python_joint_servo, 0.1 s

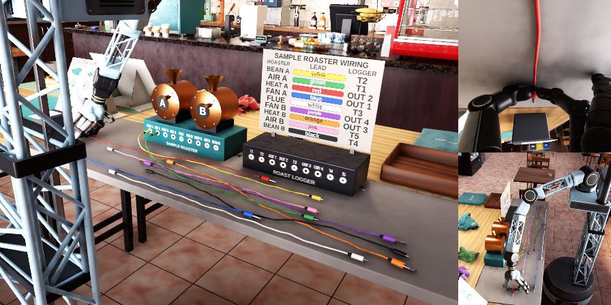R joints -29 100 40 62 -43 21 -129, 480 676 11, -17 39 -91, -98 -20 9, 6, tips 0 -17 158, 30 112 167, 0 13 161, -30 107 169. Torso joints 820. Base. Camera -430 -819 586, 73 57 -36, 62 -78 3
arm.servo_j([-0.499, 1.746, 0.695, 1.089, -0.747, 0.371, -2.246])
arm.gripper.move(0.006)
arm.move_thumb(0.000, -0.017, 0.158)
arm.move_index(0.030, 0.112, 0.167)
arm.move_middle(0.000, 0.013, 0.161)
arm.move_ring(-0.030, 0.107, 0.169)
torso.move(0.820)
base.move(0.000, 0.000, 0.000)

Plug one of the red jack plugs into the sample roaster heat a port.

arm.servo_j([-0.499, 1.721, 0.681, 1.120, -0.749, 0.354, -2.227])
arm.gripper.move(0.000)
arm.move_thumb(0.000, -0.008, 0.153)
arm.move_index(0.030, 0.104, 0.172)
arm.move_middle(0.000, -0.002, 0.153)
arm.move_ring(-0.030, 0.102, 0.172)
